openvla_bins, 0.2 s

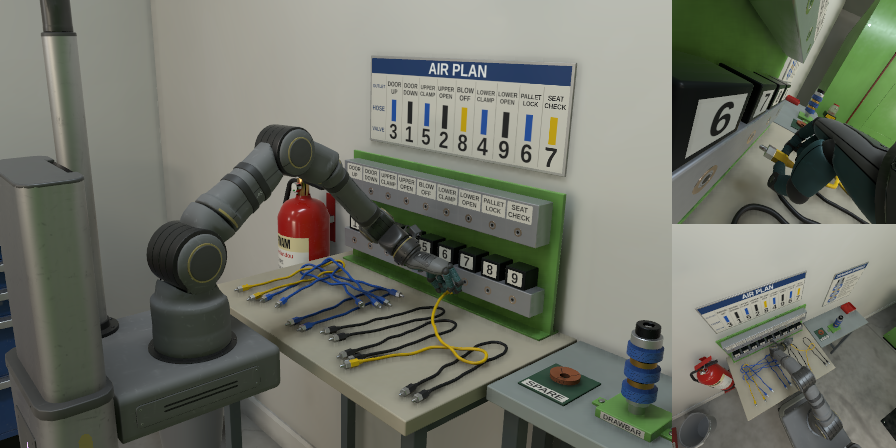R 244 148 1359, 47 84 25, 55 -6 -83, 2, tips 15 28 90, 15 48 91, 5 38 52. Base. Camera 1426, 0 -96 -28

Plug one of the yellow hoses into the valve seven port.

131 126 131 129 135 127 0 128 128 128 128 128 128 128 128 128 128 128 128
